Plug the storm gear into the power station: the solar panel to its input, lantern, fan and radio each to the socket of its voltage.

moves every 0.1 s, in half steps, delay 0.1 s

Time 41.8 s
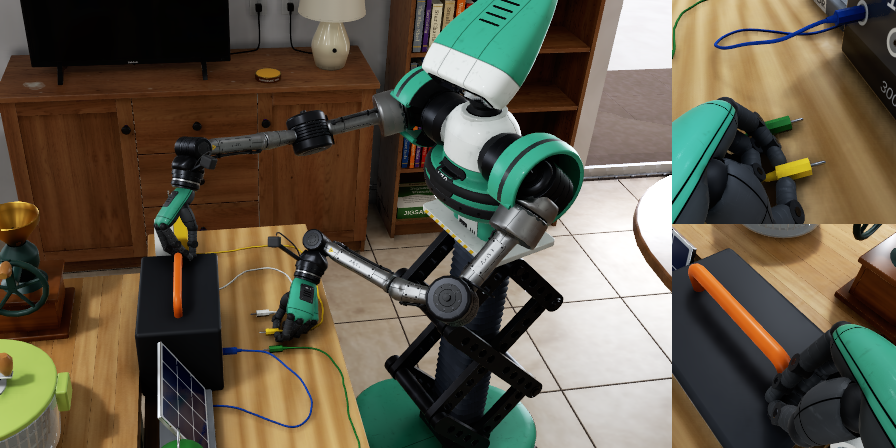C532 R430741594538588472422514439000t514541623i521551625m504550625r488548620l473553610e490711680 L475786583451587490480500598001t518466606i518442607m506457565r490459558l479461553e566748570

L477438498t500497499i501504499m500499498l500499499
L458446496500498500500r499499499l500499499
Rt501503499 L442460494500496500500i501505498m500499499e453464520
L445478494r499499499l500499499
L459490494t500496498r500499499
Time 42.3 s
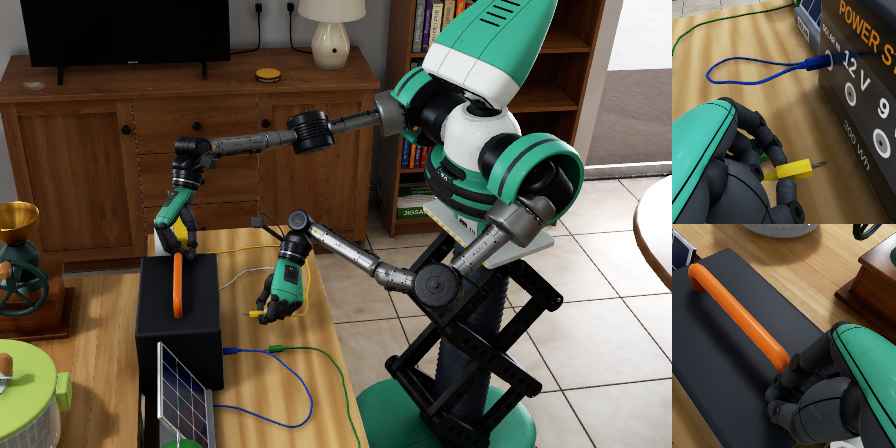C532 R430741594538588472422514439000t514541624i521551625m504550625r488548620l473553610e490711680 L465773582451586489478500598003t518466606i519442608m506455563r490458557l478459551e558743572

L478498496t501494497i501506496
L493498500500500500500t500496498i500505497
hold
L500500500
L498500499i501505498
L491498498501500498500
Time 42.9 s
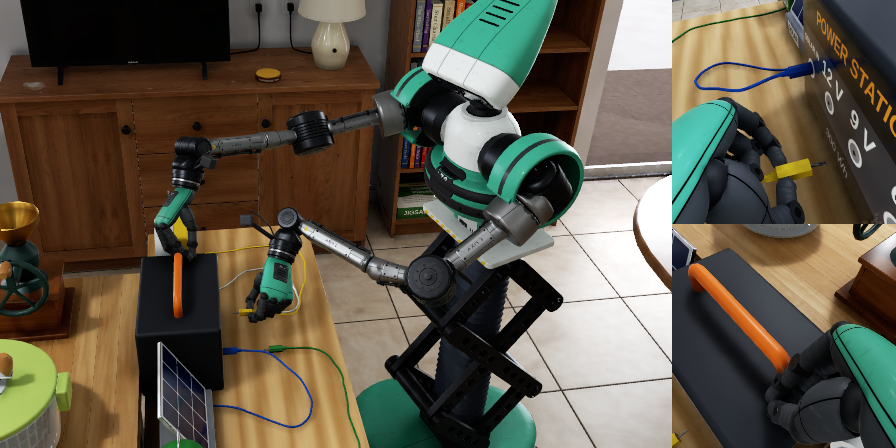C532 R430741594538588472422514439000t514541624i521551625m504550625r488548620l473553610e490711680 L462773582451586489478500598003t518466606i518442608m506455563r490457556l478459551e554740574

L482496497
L478496496500500497500
L480496497500500497500
Rt501502499 L481496498
L484498498
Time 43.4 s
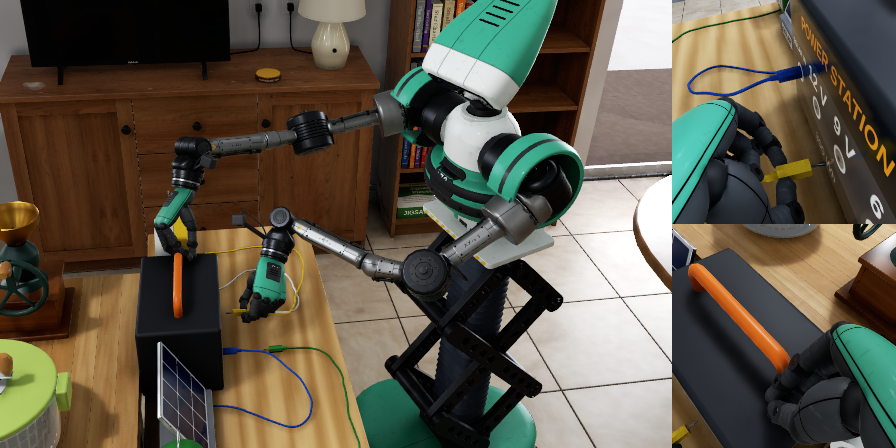C532 R430741594538588472422514439000t514541624i521551625m504550625r488548620l473553610e490711680 L457772581453588489478500597003t518466606i518442608m506455563r490457556l478459551e551737577

L486498499
L488500499
hold
hold
hold
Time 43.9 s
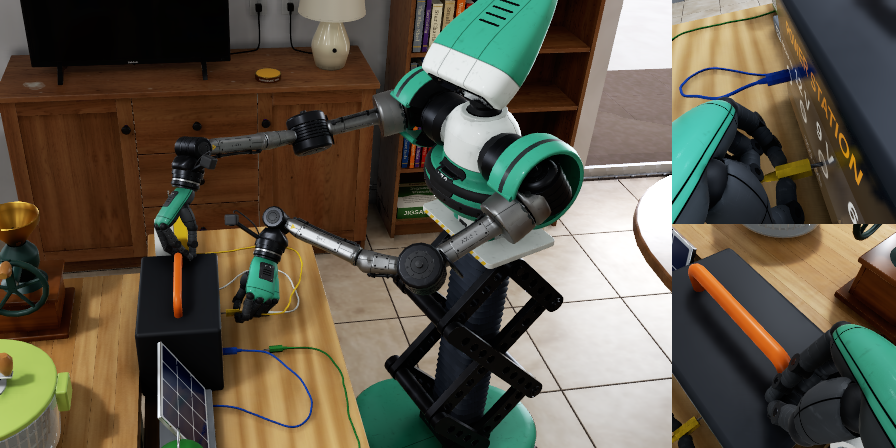C532 R430741594538588472422514439000t514541624i521551625m504550625r488548620l473553610e490711680 L455772581453588489478500597003t518466606i518442608m506455563r490457556l478459551e550735578

hold
L493500500t501495498i501507497e496490499
L488500499i501507496e490484500
Lt501493497i502508496e492484497
L497500500t501494498i501506497
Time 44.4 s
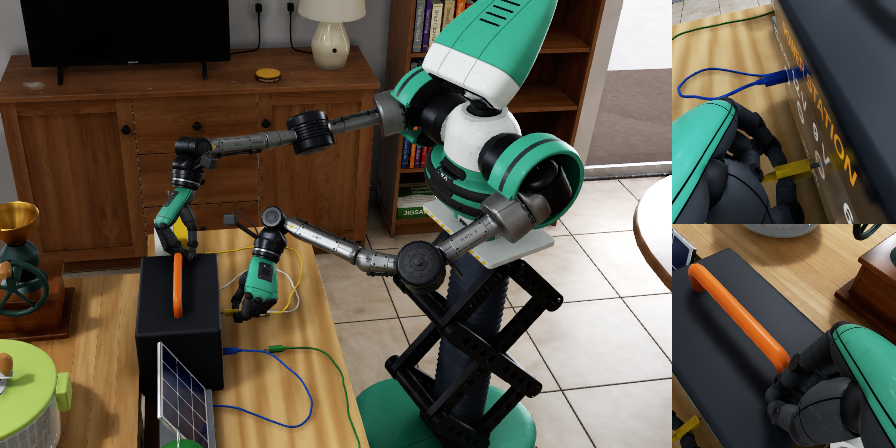C532 R430741594538588472422514439000t514541624i521551625m504550625r488548620l473553610e490711680 L454772580453587489478500598002t518466606i518442608m506455563r490457556l478459551e549734578

Lt500498499i500502499
Lt500501500i499500500
Lt500502500i500499500
Lt500503500i500498500
Lt500503500i500498499
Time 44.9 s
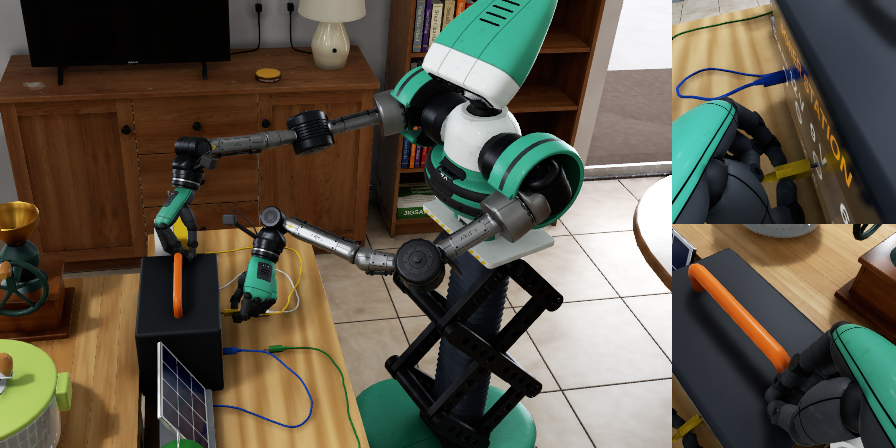C532 R430741594538588472422514439000t514541624i521551625m504550625r488548620l473553610e490711680 L454772580453587489478500598005t518468606i518441608m506455563r490457556l478459551e549733578

Li500498500
Lt500499500i500497500m500501503r500501502l500501501
L500502500499500502500t500499500m500501507r500501504l500501503
L507504500497500510500m500502507r500503505l501502506
L517506500496500519500m500500506r500501506
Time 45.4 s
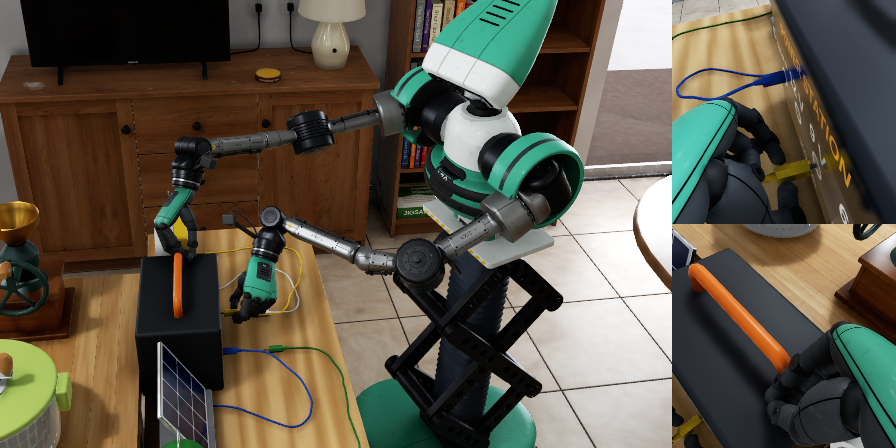C532 R430741594538588472422514439000t514541624i521551625m504550625r488548620l473553610e490711680 L454772580452587489478500598007t518469606i518437608m506457568r490459559l478460553e549734577

L522508501495498524500m500500505
Rt501503499 L519506502495498524500r500499503l500500503
L512504501497500518500r500500502l500500502
Lr500500502l500500502e507502488
L500500500
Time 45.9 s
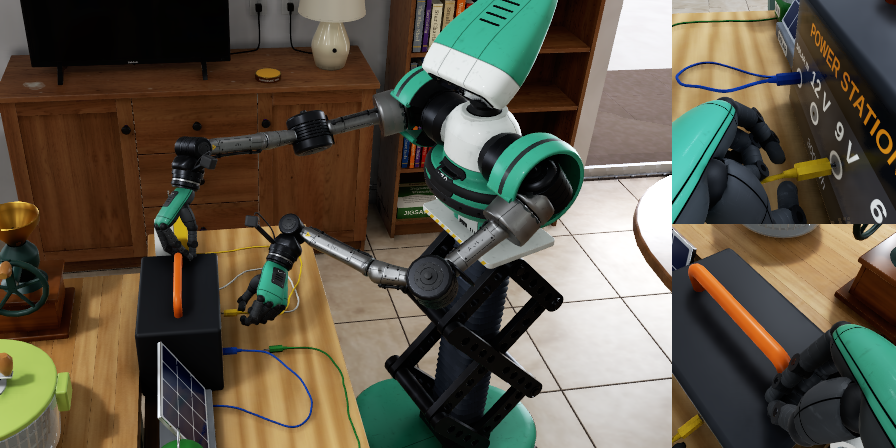C532 R430741594538588472422514439000t514541624i521551625m504550625r488548620l473553610e490711680 L457772581437576485477500597007t518469606i518437608m506457574r490459565l478461559e555739572

Lt500497500i500503500r500500501
Lt500495500i500505500
Li500505500
Li501505500
Li501505500
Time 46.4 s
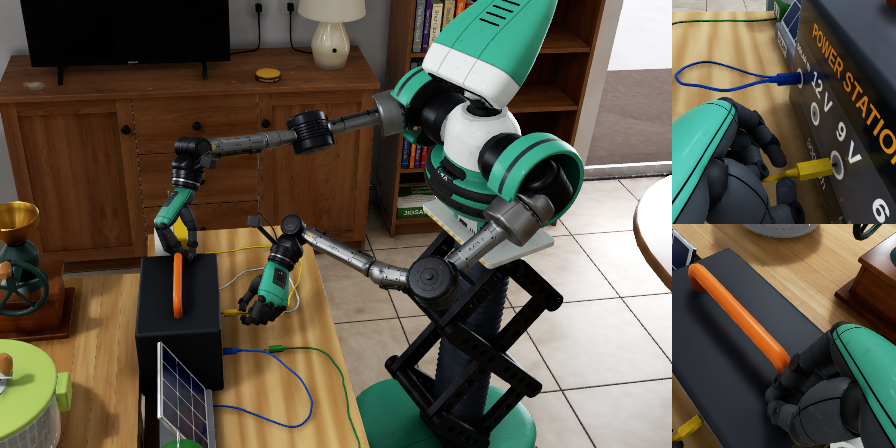C532 R430741594538588472422514439000t514541624i521551625m504550625r488548620l473553610e490711680 L457772581437576485477500597001t518465606i518441608m506457574r490459566l478461559e555739572

Lt500499500i501505500
Lt500498500i500505500
Lt500497500i500505499
Lt500497498i500504497m500500499r500500499
Lt501492496i502509495m500500497r500500497l501500497
